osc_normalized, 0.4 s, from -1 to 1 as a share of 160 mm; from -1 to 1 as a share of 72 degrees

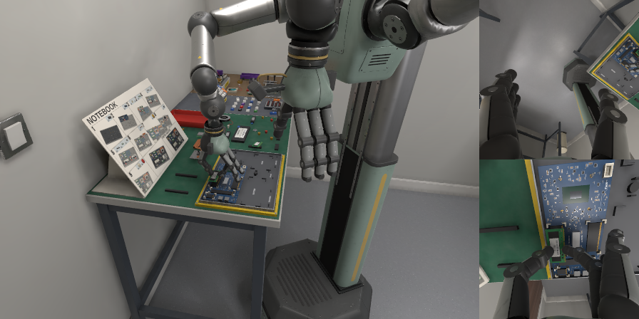R 444 -50 57, -1 -1 -100, -86 51 0, 12, tips 0 -18 144, 23 84 143, 0 12 145, -23 78 145. L 397 363 359, 0 0 -100, 1 -100 0, 126, tips 0 76 145, 23 -74 147, 0 -74 147, -23 -74 147. Base. Camera 647 771 620, -28 -81 -52, -94 33 0

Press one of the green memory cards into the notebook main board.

[0.003, 0.001, -0.037, 0.000, 0.000, 0.000, 1.00, 0.000, 0.000, 0.000, 0.000, 0.000, 0.000, 0.000, 0.000, 0.000, 0.000, 0.000, 0.000, 0.000, -0.002, 0.001, 0.000, 0.000, 0.000, -1.00, 0.000, 0.000, 0.000, 0.000, 0.000, 0.000, 0.000, 0.000, 0.000, 0.000, 0.000, 0.000, 0.000, 0.000, 0.000]
